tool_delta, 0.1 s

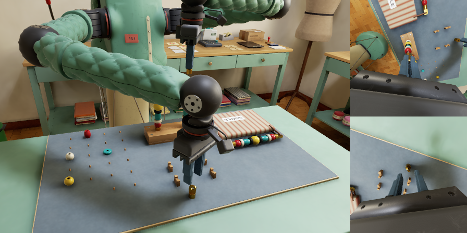R 60 417 476, 0 100 0, -64 0 -77, 32. L 54 232 773, 0 100 0, -20 0 -98, 4. Camera 500, 2 48 88, 100 -4 0

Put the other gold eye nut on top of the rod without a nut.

R501500500500500500500 L499499499500500458497
